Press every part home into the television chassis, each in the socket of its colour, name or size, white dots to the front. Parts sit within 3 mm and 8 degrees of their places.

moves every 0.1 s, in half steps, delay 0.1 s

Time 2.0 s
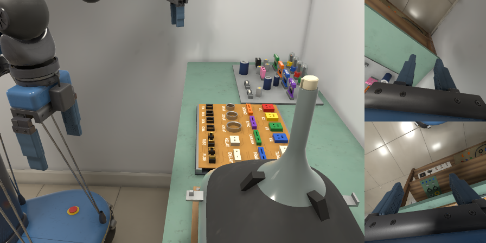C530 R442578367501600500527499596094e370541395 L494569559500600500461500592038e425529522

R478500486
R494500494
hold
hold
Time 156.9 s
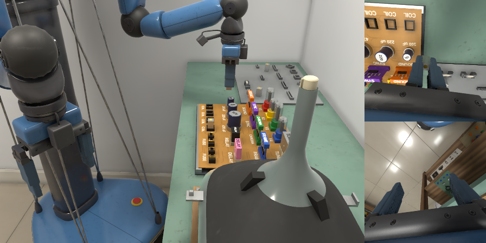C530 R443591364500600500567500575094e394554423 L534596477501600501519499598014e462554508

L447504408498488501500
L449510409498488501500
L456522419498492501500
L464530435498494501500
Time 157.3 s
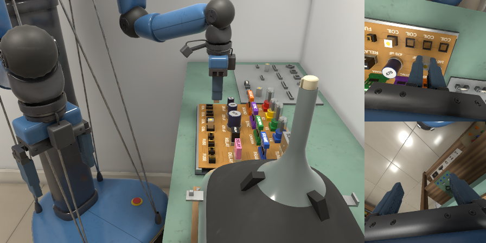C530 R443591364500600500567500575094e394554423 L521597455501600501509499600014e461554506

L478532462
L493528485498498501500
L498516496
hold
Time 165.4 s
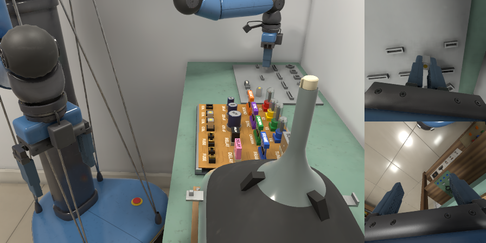C530 R443591364500600500567500575094e394554423 L579606544501600500535500594014e503540524

L441482419498494501500
L439486416498492501500
L441488415498490501500
L438490414500492500500
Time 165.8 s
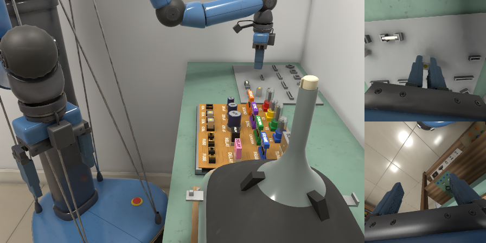C530 R443591364500600500567500575094e394554423 L566602527500600500530500595014e489548516

L438492414500492500500
L438494414498490501500
L438494414498490501500
L438494414498490501500
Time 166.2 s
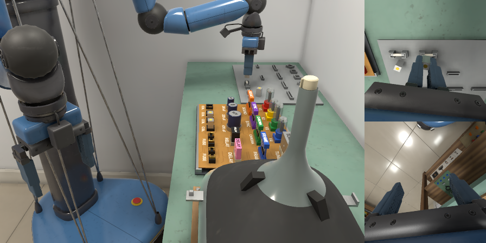C530 R443591364500600500567500575094e394554423 L554600510501600500524499597014e475552510

L440496413498490501500
L441498415498492501500
L439498416498492501500
L438498414498490501500
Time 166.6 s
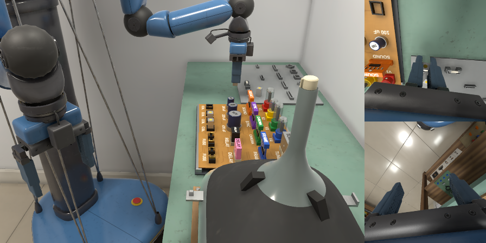C530 R443591364500600500567500575094e394554423 L541599491501600500517500598014e464554508

L440500413498490501500
L440502413498492501500
L441506415498492501500
L446512421498494501500
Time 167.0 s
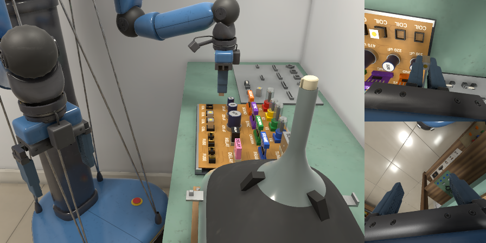C530 R443591364500600500567500575094e394554423 L527599472501600500511500599014e458554509

L454518433498496501500
L470522459500496500500
L487522482
L497514495
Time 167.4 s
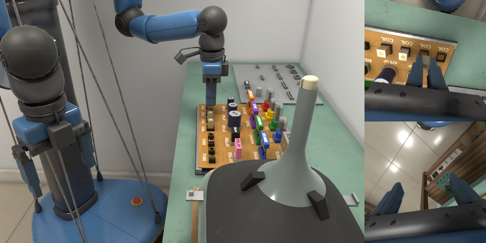C530 R443591364500600500567500575094e394554423 L518602459501600500507500600014e457554510

hold
hold
L500500500
hold
L500504500499500503500
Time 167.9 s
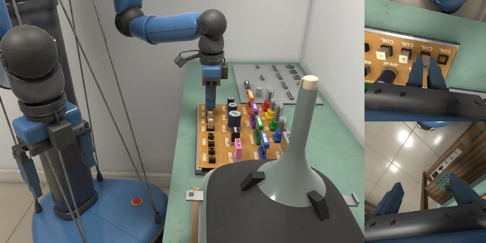C530 R443591364500600500567500575094e394554423 L517604458501600500506500600014e457554510

L502506499
L502510499
L500512500
L498516501
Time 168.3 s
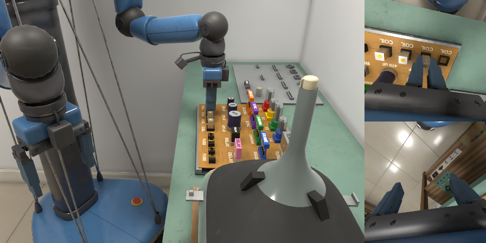C530 R443591364500600500567500575094e394554423 L518606458499600500506500600014e457554509

L498522501
L498532501
L499540503
L497536503
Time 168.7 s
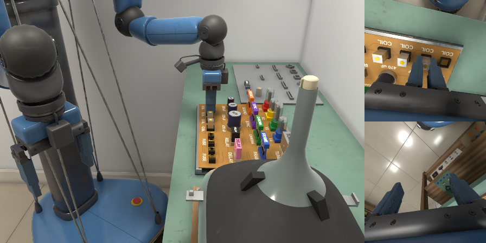C530 R442591364500600500567499575094e394554424 L518608458500600499506500600014e457554509

hold
hold
hold
L498522501
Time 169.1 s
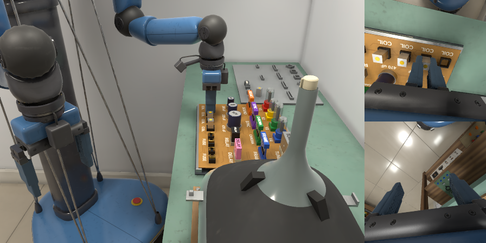C530 R442591364500600500567499575094e394554424 L518608458500600499506501600014e457554509

L498510501
L498502501
L498498501
L498496501
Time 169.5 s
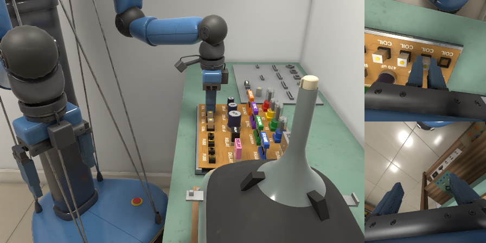C530 R443591364500600500567500575094e394554423 L518608458500600500506500600014e457554510

hold
hold
L500496500500500500511
hold
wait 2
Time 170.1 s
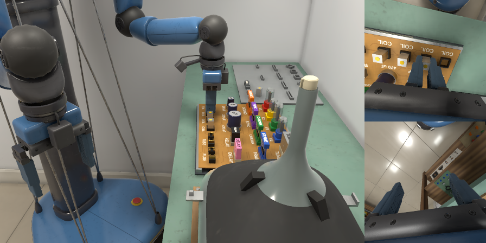C530 R443591364500600500567500575094e394554423 L518608458500600500506500600014e457554510

hold
hold
L500494500
L498484501
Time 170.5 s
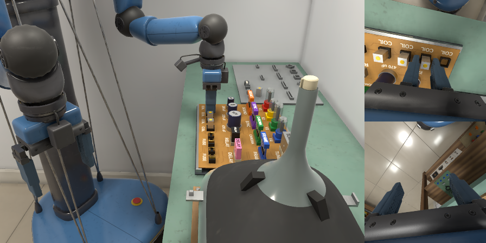C530 R443591364500600500567500575094e394554423 L517607458500600500506500600025e457554510

L503472503
L511462510499502498500
L531462525500508496503
L555472543500516491500
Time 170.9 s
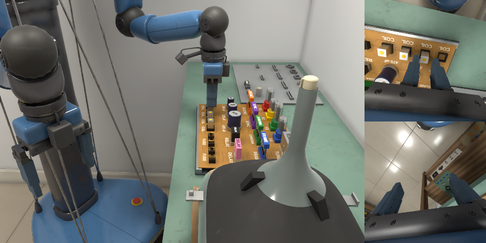C530 R443591364500600500567500575094e394554423 L518603458500600499507501600025e457554509

L572482555499522487500
L579490561497526484500
L582496564496528482500
L584500563496528482500
